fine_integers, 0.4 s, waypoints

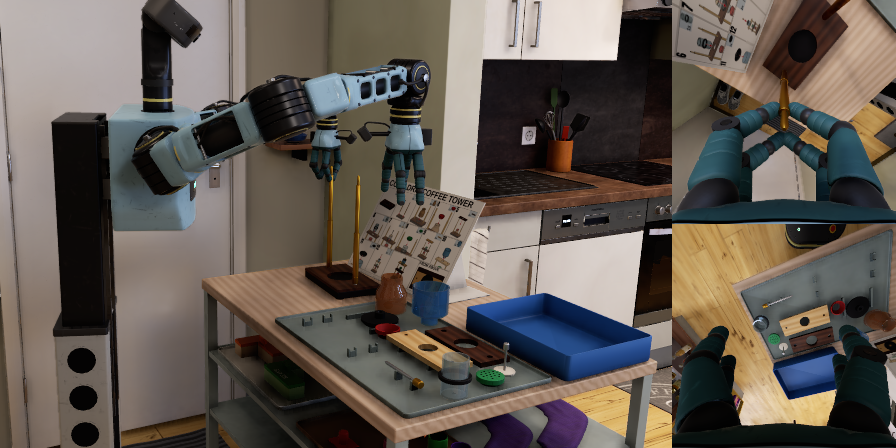R 525 -231 1213, 0 0 -100, 0 100 0, 112, tips 19 -66 131, 19 66 131, -19 66 131, -19 -66 131. L 493 485 1117, 0 0 -100, -62 -79 0, 5, tips 19 11 129, 19 -10 130, -19 -4 128, -19 5 127. Base. Camera 126 -1712 1509, 17 96 -23, 98 -17 3
52488,-23093,121348,1,-31396,20,11170,1857,-6584,13116,1857,6569,13122,-1857,6569,13122,-1857,-6568,13122,49298,48513,111749,-29689,10223,86,466,1860,1058,12918,1857,-1027,13017,-1857,-423,12756,-1857,494,12731,0,0,0

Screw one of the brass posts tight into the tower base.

52432,-23152,121357,0,-31409,8,11170,1857,-6583,13116,1857,6567,13122,-1857,6567,13122,-1857,-6567,13122,51188,49221,111931,-19661,24476,7,0,1850,-1746,11116,1857,3158,9518,-1857,2980,9853,-1857,-2989,9834,-34,20,2
